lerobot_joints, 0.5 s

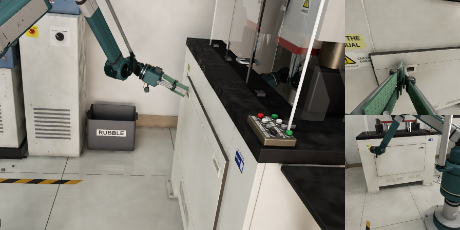R joints -56 60 142 -69 70 83, 837 723 425, 92 -21 -34, -22 -97 0, 0. Torso joints 61. Camera 547 -932 1035, 14 90 -41, 99 -10 10
{"j1.pos": -56.1, "j2.pos": 59.9, "j3.pos": 142.2, "j4.pos": -69.0, "j5.pos": 70.2, "j6.pos": 82.7, "grip.pos": 0, "t1.pos": 60.5}

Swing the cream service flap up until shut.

{"j1.pos": -59.9, "j2.pos": 56.4, "j3.pos": 142.8, "j4.pos": -69.1, "j5.pos": 73.4, "j6.pos": 84.1, "grip.pos": 24, "t1.pos": 60.6}
